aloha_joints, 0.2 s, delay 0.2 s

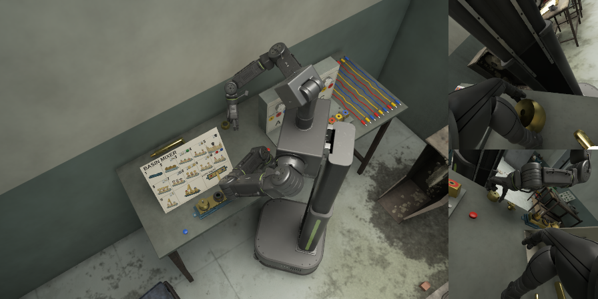R joints 68 65 -101 93 121 -56 -96, 405 -276 140, 0 0 -100, -27 96 0, 81, tips 12 -7 104, 20 86 105, 5 86 105, -9 34 55, -18 33 50. L joints 50 0 -118 90 86 -59 -83, 136 -73 24, 0 0 -100, 99 11 0, 66, tips 13 0 104, 20 -79 107, 5 -78 105, -8 -34 55, -18 -32 50. Torso joints 921. Base. Camera 57 791 1692, 20 -49 -85, -96 -26 -8
[0.872, -0.001, -2.052, 1.568, 1.508, -1.027, -1.455, 0.82, 0.013, 0.000, 0.104, 0.020, -0.079, 0.107, 0.005, -0.078, 0.105, -0.008, -0.034, 0.055, -0.018, -0.032, 0.050, 1.194, 1.129, -1.763, 1.626, 2.117, -0.986, -1.684, 1.00, 0.012, -0.007, 0.104, 0.020, 0.086, 0.105, 0.005, 0.086, 0.105, -0.009, 0.034, 0.055, -0.018, 0.033, 0.050, 0.921, 0.000, 0.000, 0.000]

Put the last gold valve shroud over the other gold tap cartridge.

[0.858, -0.006, -2.056, 1.540, 1.505, -1.021, -1.473, 0.71, 0.013, -0.009, 0.104, 0.020, -0.087, 0.105, 0.005, -0.069, 0.105, -0.008, -0.034, 0.055, -0.017, -0.032, 0.050, 1.194, 1.129, -1.763, 1.625, 2.117, -0.986, -1.684, 1.00, 0.012, -0.007, 0.105, 0.020, 0.085, 0.105, 0.005, 0.086, 0.105, -0.009, 0.034, 0.055, -0.018, 0.033, 0.049, 0.921, 0.000, 0.000, 0.000]
